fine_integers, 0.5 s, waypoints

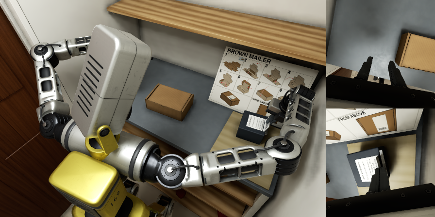R 505 -487 118, 15 23 -96, -4 -97 -24, 0. L 502 210 196, 20 -2 -98, -8 -100 0, 40. Base. Camera -193 -334 838, 60 32 -73, 41 -91 -5
50528,-48677,11759,-28958,829,-2132,4,50202,21019,19624,31149,-1221,3234,4000,0,0,0

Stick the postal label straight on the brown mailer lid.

50436,-46153,17110,-28920,801,-2140,0,50230,21041,19609,31137,-1220,3232,4000,2,-1,0
